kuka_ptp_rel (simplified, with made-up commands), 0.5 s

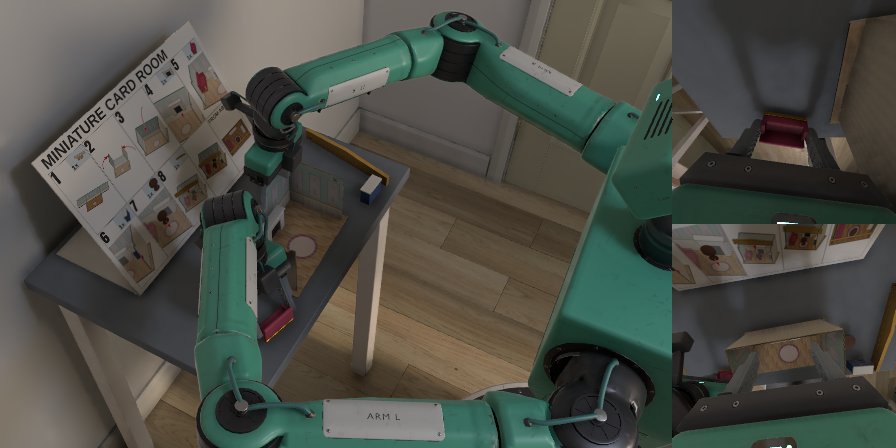R joints 94 16 -81 81 -92 98 65, 650 -16 138, 9 0 -100, 0 -100 0, 75. L joints 94 30 -100 90 -72 99 42, 560 153 29, -36 11 -93, -30 -96 0, 64. Torso joints 486. Base. Camera 184 718 1103, 27 -57 -78, -90 -44 2

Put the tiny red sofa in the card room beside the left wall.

R: PTP_REL {A1 0.00, A2 2.01, A3 0.49, A4 2.35, A5 1.15, A6 0.83, A7 0.74}
L: PTP_REL {A1 1.09, A2 0.26, A3 0.63, A4 0.85, A5 0.74, A6 1.21, A7 -0.15}
L: GRIP(54.4)
